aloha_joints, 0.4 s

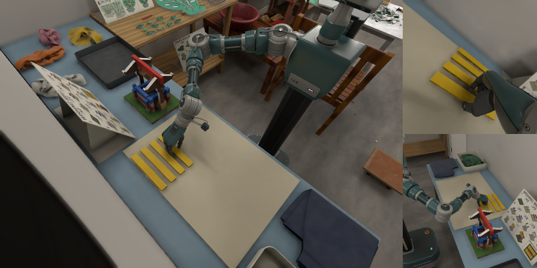R joints 66 56 -81 97 46 -55 53, 606 -231 24, 0 1 -100, 100 0 0, 14, tips 15 27 125, 15 68 126, 6 44 74, -10 40 66, -22 40 59. Torso joints 638. Base. Camera 902 149 835, -44 -36 -82, -69 72 6
[1.148, 0.983, -1.411, 1.700, 0.803, -0.953, 0.926, 0.14, 0.015, 0.027, 0.125, 0.015, 0.068, 0.126, 0.006, 0.044, 0.074, -0.010, 0.040, 0.066, -0.022, 0.040, 0.059, 0.638, 0.000, 0.000, 0.000]

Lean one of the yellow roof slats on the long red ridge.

[1.194, 0.994, -1.391, 1.718, 0.875, -1.014, 0.882, 0.00, 0.015, 0.030, 0.124, 0.015, 0.064, 0.125, 0.006, 0.044, 0.072, -0.010, 0.040, 0.064, -0.021, 0.040, 0.059, 0.638, 0.000, 0.000, 0.000]
